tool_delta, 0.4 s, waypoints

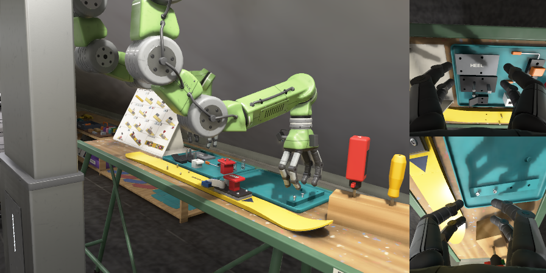R 281 315 952, 6 99 -12, 83 1 56, 49, tips 18 -33 146, 18 32 146, -18 32 146, -18 -32 146. L 3 321 1450, 0 100 0, 66 0 -75, 94, tips 18 55 147, 18 -55 147, -18 -55 147, -18 55 147. Base. Camera 1249, 1 20 98, 100 -4 0

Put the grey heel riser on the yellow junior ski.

R500500500500500500554t500470503i500533502m500533502r500467502 L500500500500500500501t500500500i500499500m500499500r500500500 B500500500
